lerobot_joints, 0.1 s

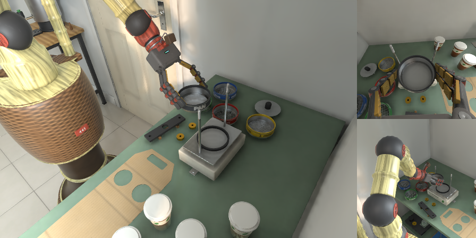R joints -32 -8 60 95 75 -29 134, 608 212 222, 75 -8 -66, -11 -99 0, 103. Torso joints 246. Base. Camera 943 -265 675, -47 56 -69, 81 59 -7
{"j1.pos": -32.4, "j2.pos": -8.2, "j3.pos": 59.6, "j4.pos": 94.7, "j5.pos": 75.3, "j6.pos": -29.3, "j7.pos": 134.5, "grip.pos": 78, "t1.pos": 246.0, "forward.pos": 0.0, "left.pos": 0.0, "turn_left.pos": 0.0}

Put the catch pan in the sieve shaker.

{"j1.pos": -34.2, "j2.pos": -7.9, "j3.pos": 66.5, "j4.pos": 92.1, "j5.pos": 70.7, "j6.pos": -31.3, "j7.pos": 142.1, "grip.pos": 69, "t1.pos": 246.0, "forward.pos": 0.0, "left.pos": 0.1, "turn_left.pos": 0.0}
